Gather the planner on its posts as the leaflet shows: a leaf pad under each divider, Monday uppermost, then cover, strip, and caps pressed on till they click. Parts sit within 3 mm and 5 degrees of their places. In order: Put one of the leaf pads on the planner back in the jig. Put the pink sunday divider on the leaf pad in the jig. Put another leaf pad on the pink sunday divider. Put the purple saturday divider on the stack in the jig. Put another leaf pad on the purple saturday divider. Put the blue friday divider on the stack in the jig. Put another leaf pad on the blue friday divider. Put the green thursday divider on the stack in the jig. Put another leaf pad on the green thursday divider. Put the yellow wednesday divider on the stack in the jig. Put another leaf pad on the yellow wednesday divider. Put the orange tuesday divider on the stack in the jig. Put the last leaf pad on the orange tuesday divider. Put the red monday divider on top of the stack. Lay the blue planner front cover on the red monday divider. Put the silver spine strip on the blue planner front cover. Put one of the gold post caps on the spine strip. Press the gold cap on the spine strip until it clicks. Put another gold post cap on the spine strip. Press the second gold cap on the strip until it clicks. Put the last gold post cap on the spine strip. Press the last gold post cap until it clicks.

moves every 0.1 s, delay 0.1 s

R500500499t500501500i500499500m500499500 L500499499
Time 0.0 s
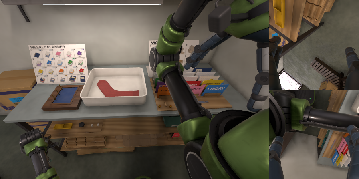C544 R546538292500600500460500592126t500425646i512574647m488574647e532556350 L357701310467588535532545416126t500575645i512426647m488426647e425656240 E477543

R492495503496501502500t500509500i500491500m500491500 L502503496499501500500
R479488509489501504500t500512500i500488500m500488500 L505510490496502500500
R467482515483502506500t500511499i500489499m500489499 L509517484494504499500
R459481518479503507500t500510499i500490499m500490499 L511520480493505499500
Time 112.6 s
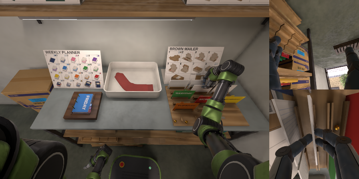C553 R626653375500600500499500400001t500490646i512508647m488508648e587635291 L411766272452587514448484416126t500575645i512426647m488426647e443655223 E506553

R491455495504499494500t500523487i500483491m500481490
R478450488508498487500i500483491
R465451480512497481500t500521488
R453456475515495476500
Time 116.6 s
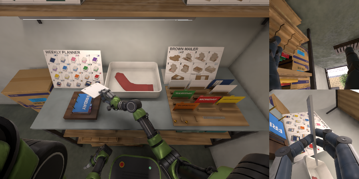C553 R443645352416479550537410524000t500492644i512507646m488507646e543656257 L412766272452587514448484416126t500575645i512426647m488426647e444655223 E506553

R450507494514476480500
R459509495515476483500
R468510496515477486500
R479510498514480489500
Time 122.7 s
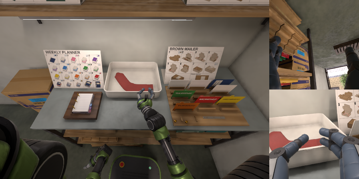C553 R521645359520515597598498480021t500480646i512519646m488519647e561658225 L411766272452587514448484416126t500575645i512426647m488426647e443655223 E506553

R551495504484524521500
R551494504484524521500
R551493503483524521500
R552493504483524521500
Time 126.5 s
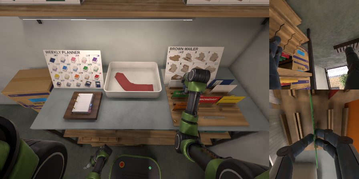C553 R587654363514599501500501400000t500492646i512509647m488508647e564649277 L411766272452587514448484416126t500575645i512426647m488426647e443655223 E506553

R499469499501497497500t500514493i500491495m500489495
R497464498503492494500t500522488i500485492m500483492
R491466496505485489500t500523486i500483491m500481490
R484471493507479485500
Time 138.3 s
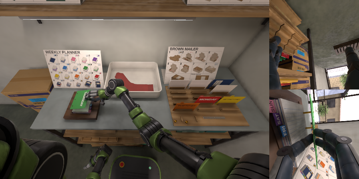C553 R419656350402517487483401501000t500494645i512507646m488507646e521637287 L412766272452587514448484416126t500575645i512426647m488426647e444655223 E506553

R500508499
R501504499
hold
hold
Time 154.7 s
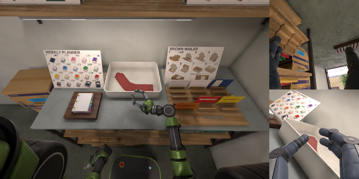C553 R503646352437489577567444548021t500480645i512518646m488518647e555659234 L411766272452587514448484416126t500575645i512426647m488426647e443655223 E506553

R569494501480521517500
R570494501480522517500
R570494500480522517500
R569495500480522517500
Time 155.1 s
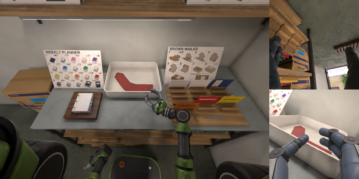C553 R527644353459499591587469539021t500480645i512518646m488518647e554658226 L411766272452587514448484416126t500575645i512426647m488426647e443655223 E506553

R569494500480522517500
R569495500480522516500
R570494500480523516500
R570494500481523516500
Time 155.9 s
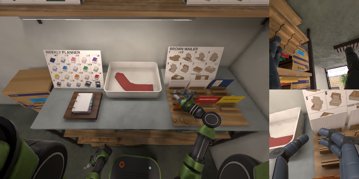C553 R574641352501536593599515493021t500480645i512518646m488518647e551658230 L411766272452587514448484416126t500575645i512426647m488426647e443655223 E506553

R570492500481525516500
R570492500481525516500
R570492499481525516500
R570493499481525516500
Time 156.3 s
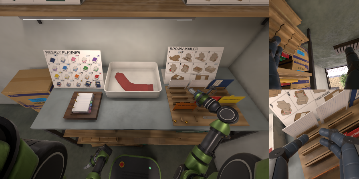C553 R598639352517557581588529461021t500480645i512518646m488518647e558659241 L411766272452587514448484416126t500575645i512426647m488426647e443655223 E506553

R571493499481525515500
R571495499481524515500
R571496499481524515500
R571497498481524516500
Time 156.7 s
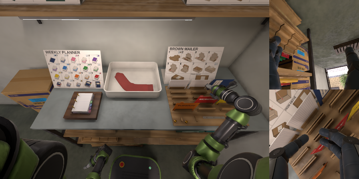C553 R622638351524576560567531433021t500480645i512518646m488518647e572655256 L411766272452587514448484416126t500575645i512426647m488426647e443655223 E506553

R571498499481523516500
R571500499481523515500
R570503499481523515500
R567506499481523516500
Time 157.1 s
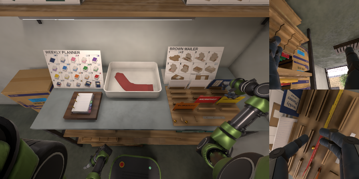C553 R646639351521591535541524412021t500480645i512518646m488518647e589646269 L411766272452587514448484416126t500575645i512426647m488426647e443655223 E506553

R561509499481523516500
R552512499482522516500
R537514499484520513500
R523514500487517511500
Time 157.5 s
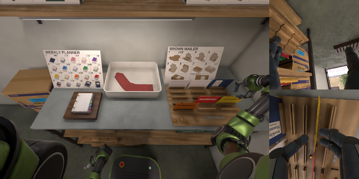C553 R666643350507599510513509401021t500480645i512518646m488518647e605633279 L411766272452587514448484416126t500575645i512426647m488426647e443655223 E506553

R510510500492511506500
R503505500
hold
R499500499500500500500
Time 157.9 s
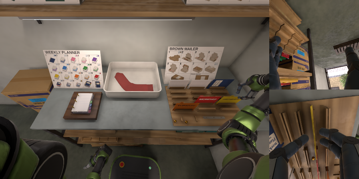C553 R670646350500600500500500400021t500480645i512518646m488518647e610626282 L411766272452587514448484416126t500575645i512426647m488426647e443655223 E506553

hold
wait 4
R498498500
hold
hold
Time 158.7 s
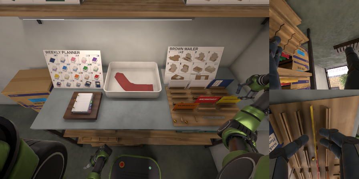C553 R670646350500600500500500400021t500480645i512518646m488518647e610626282 L411766272452587514448484416126t500575645i512426647m488426647e443655223 E506553

R498499499
hold
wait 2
R500507499t500504500i500495500m500495500
R501515500
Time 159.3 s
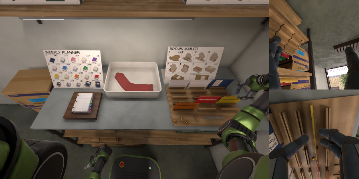C553 R670646350500600500500500400021t500480645i512518646m488518647e609626282 L411766272452587514448484416126t500575645i512426647m488426647e443655223 E506553

R501519500t500504500i500495500m500495500
R500516500t500504500i500495500m500495500
R499510499t500504500i500495500m500495500
R499505499501501499500t500504500i500495500m500495500
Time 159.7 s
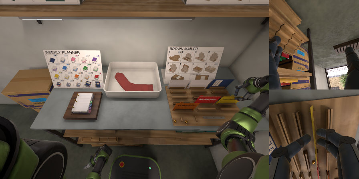C553 R671652350500600500500500400009t500486645i512512647m488512647e609628282 L411766272452587514448484416126t500575645i512426647m488426647e443655223 E506553

R499502499t500504500i500495500m500494500
R499499499t500504500i500495500m500494500
R499490499500500500500t500504500i500496500
R499479499t500501500i500499500m500498499
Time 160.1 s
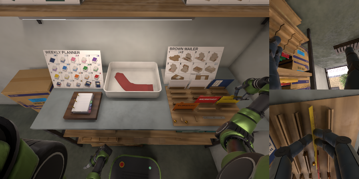C553 R671653350501600500499500400000t500490646i512507647m488506647e608629281 L411766272452587514448484416126t500575645i512426647m488426647e443655223 E506553

R499466500501498497500t500509496i500493497m500492496
R497457500502497493500t500517490i500487493m500485492
R492450504505494484500t500522486i500483490m500482490
R486448508508492477500t500521488
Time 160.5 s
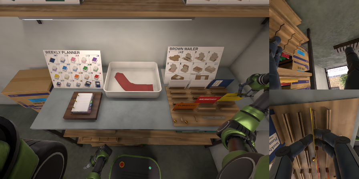C553 R670643350505600502501502400000t500492644i512505646m488505646e609627282 L411766272452587514448484416126t500575645i512426647m488426647e443655223 E506553

R475451513510490472500i500483491m500482490
R464456516511488471500
R452465516511486472500
R442474514512483474500
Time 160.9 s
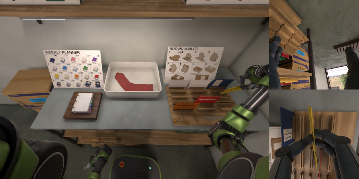C553 R663627355535593515515511402000t500493644i512505646m488505646e602632283 L411766272452587514448484416126t500575645i512426647m488426647e443655223 E506553

R435483510511480476500
R430489506511477478500
R429494503510476480500
R429498501509476481500
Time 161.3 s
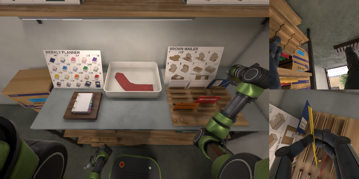C553 R642621359553577537541515410000t500493644i512505646m488505646e587643278 L411766272452587514448484416126t500575645i512426647m488426647e443655223 E506553

R429501499508475482500
R429504497508475483500
R429505496508475483500
R430506495508475483500
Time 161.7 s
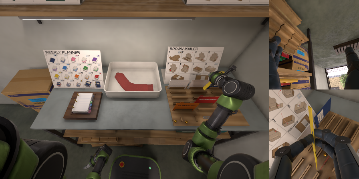C553 R618621360554560559568511427000t500493644i512505646m488505646e573652267 L411766272452587514448484416126t500575645i512426647m488426647e443655223 E506553

R430506495508475483500
R430507494508475483500
R431507493509474483500
R431507492509474483500
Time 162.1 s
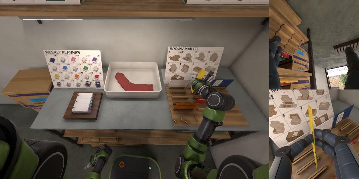C553 R595623359545544578587501450000t500493644i512505646m488505646e561657252 L411766272452587514448484416126t500575645i512426647m488426647e443655223 E506553

R432508492509474483500
R431508492509475483500
R432509491509475483500
R432508490509475483500
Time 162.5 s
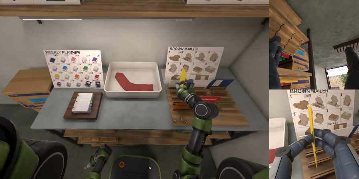C553 R571625357527528592596485476000t500493644i512505646m488505646e555659237 L411766272452587514448484416126t500575645i512426647m488426647e443655223 E506553

R432508490509475483500
R432508490510476483500
R433509490510476483500
R433509489510476483500
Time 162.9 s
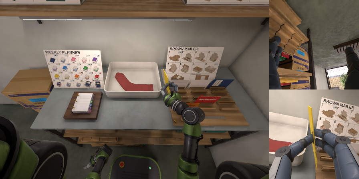C553 R548627354505514599594467500000t500493644i512505646m488505646e554658227 L411766272452587514448484416126t500575645i512426647m488426647e443655223 E506553

R433509489510476483500
R433509489510477483500
R433509489510478484500
R433508489510478484500
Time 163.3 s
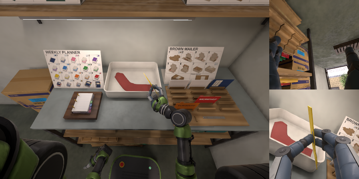C553 R525630351480504598583448519000t500493644i512505646m488505646e556657223 L411766272452587514448484416126t500575645i512426647m488426647e443655223 E506553

R432508489510478484500
R432508489510478484500
R432509490510479485500
R432508490510479485500
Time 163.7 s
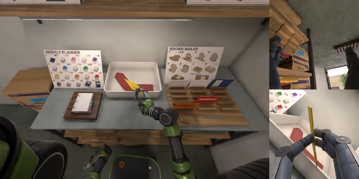C553 R501633347457498590566431530000t500493644i512505646m488505646e558658226 L411766272452587514448484416126t500575645i512426647m488426647e443655223 E506553

R433509491511479485500
R433508492511479486500t500519490i500482491m500481490
R433509493511478486500
R432509494511478486500
